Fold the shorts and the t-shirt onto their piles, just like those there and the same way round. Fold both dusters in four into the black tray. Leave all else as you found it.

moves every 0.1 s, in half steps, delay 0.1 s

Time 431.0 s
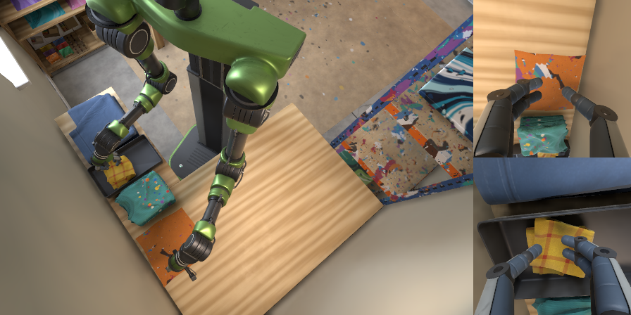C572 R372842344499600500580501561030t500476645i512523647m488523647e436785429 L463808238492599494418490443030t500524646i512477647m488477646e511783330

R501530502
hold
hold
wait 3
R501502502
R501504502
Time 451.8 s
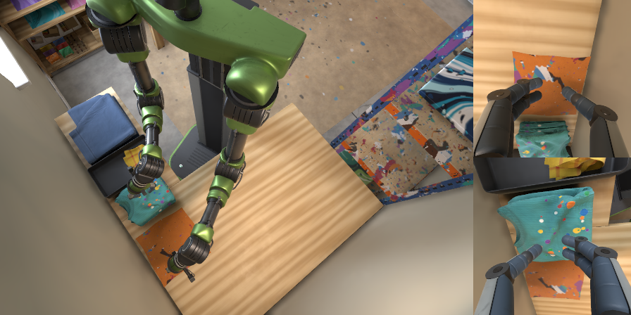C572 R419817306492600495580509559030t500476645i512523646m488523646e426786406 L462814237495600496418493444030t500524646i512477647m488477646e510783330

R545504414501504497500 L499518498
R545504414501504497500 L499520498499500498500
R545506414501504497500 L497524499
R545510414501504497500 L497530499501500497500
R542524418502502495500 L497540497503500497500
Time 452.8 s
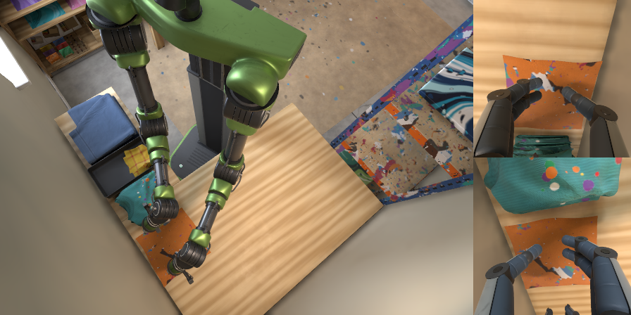C572 R435829274499600500583501556030t500476645i512523646m488523646e434777371 L461830235499600500417499444030t500524646i512477647m488477646e509782328

R501538502 L500528504
hold
hold
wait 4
R498498505 L498498505
L496496506
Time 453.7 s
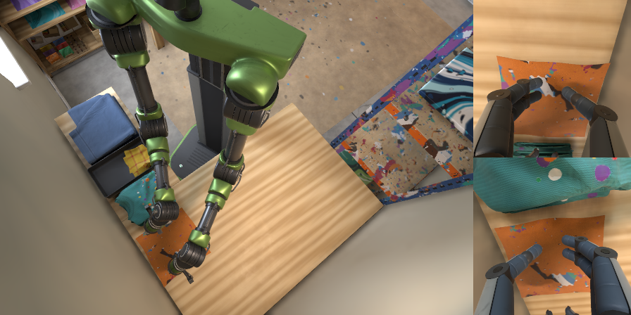C572 R435835273500600500583500556030t500476645i512523646m488523646e434776371 L461835235500600500417500444030t500524646i512477647m488477646e509782328

R497498503
hold
hold
hold
R500502504 L501502502
R499508503 L501508502
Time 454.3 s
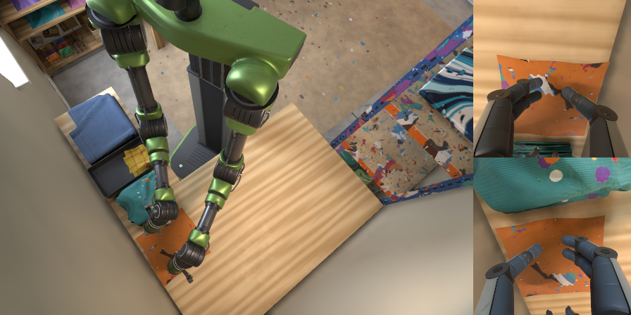C572 R435835274500600500583500556030t500476645i512523646m488523646e434776371 L461835235500600500417500444030t500524646i512477647m488477646e509782328

R499518503 L501518502
R496530502 L501530502
R496540500 L500542500
R494548501 L502548499502498499500
R496548500 L502550499
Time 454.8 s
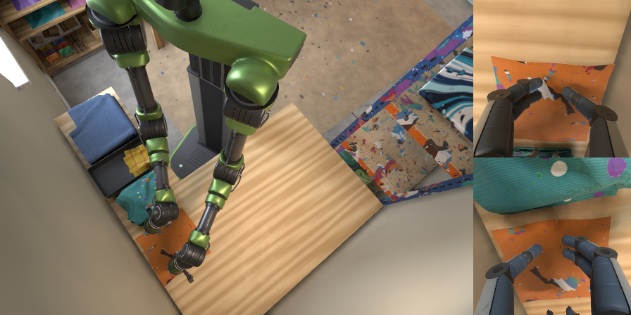C572 R435840273500600500583500556030t500476645i512523646m488523646e434776370 L461840235500600500417500444030t500524646i512477647m488477646e509782328

R496542500 L503542501
R496532502 L501534502
L501520502
R497508503
hold
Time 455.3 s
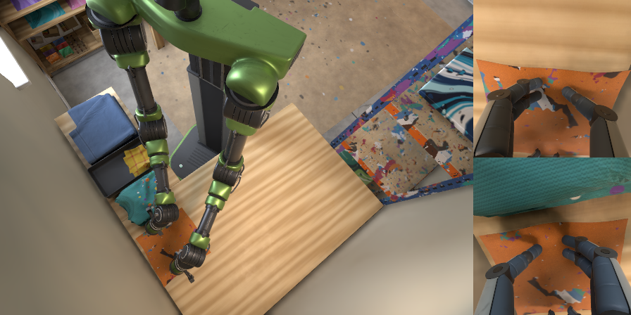C572 R434847273500600500583500556030t500476645i512523646m488523646e434775368 L461847234500600501417501444030t500524646i512477647m488477646e508782326

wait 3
R500502504 L500502504
R500506504 L500504504
R500508504 L500508504
R500508504 L499508503
R499508503 L499508503
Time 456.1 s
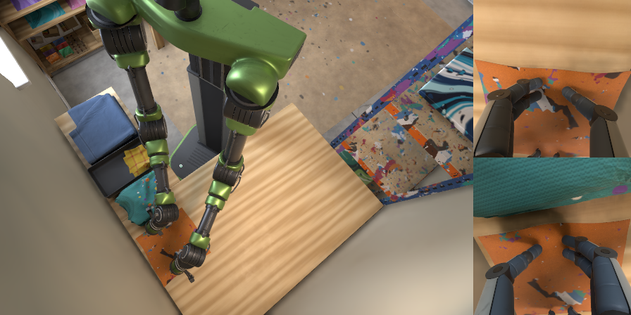C572 R434848273500600500583500556030t500476645i512523646m488523646e434775368 L461848234500600501417501444030t500524646i512477647m488477646e508781326

R500510504 L501508502
R500510504 L502508504
R500508504 L502508504
R499508503 L500508504
R500510504t500501500i500499500m500499500 L500510504
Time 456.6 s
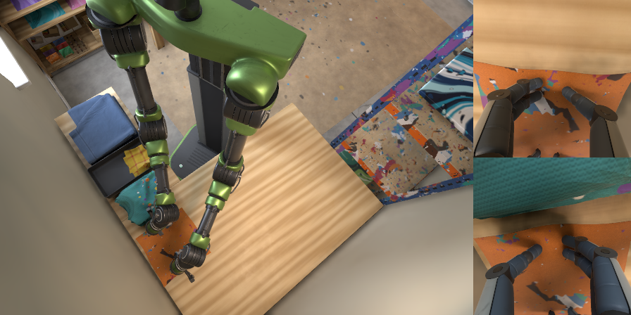C572 R434850273500600500583500556030t500476645i512523646m488523646e434775368 L461850234500600501417500444030t500524646i512477646m488477646e508781326

R500498504t500505499i500496499m500496499 L500498504
Rt500508498i500494499m500494499
hold
Rt500506499i500495499m500495499
Ri500496499m500496499 Li500500501
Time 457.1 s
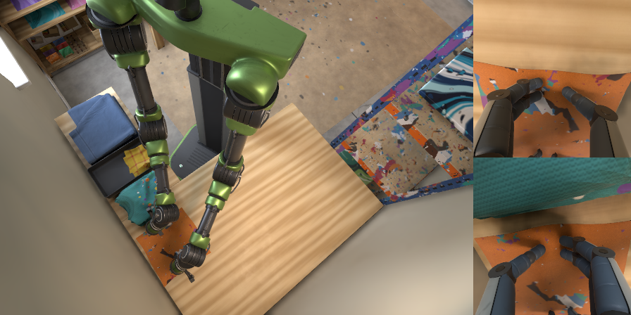C572 R434850273500600500583500556019t500482643i512519645m488518645e434775368 L461850234500600501417501444030t500524645i512477646m488477646e508781326

Rt500503500i500496500m500496500
R499502503t500491503i500507502m500507502 L499502503
R499504503 L501504502
R499508503t500491502 L501508502
R499510503
